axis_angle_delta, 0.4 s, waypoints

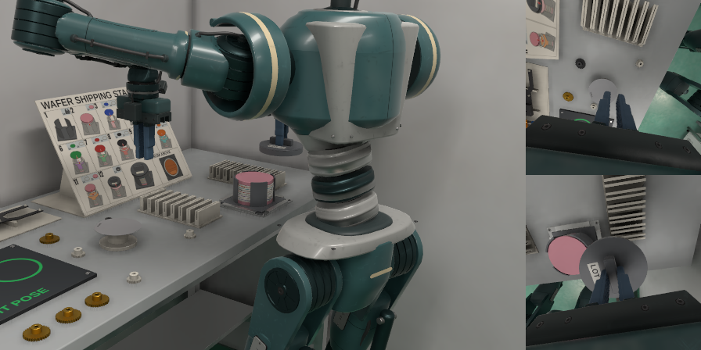R 406 -211 155, 0 -1 -100, 42 -91 1, 15. L 351 233 193, -1 0 -100, -94 -35 1, 12. Base. Camera -773 859 533, 73 -62 -29, -64 -77 4

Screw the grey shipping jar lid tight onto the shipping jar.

right position: -1.2 6.9 -1.3; rotation: 0.00 0.01 1.00 8.8; gripper: 0.0
left position: 0.0 0.0 0.0
base: 0.0 0.0 0.0
